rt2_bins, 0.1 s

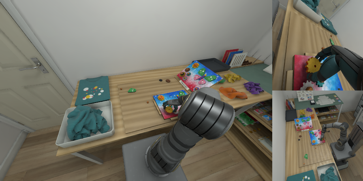R 294 -171 73, 0 0 -100, 68 74 0, 47, tips 12 8 104, 18 67 105, 3 68 105. Base. Camera 17 138 623, 67 -17 -72, -25 -97 0

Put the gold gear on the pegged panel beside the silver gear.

0 129 129 126 128 128 128 152 128 128 128 128 128 128 128 128 128 128 128 128
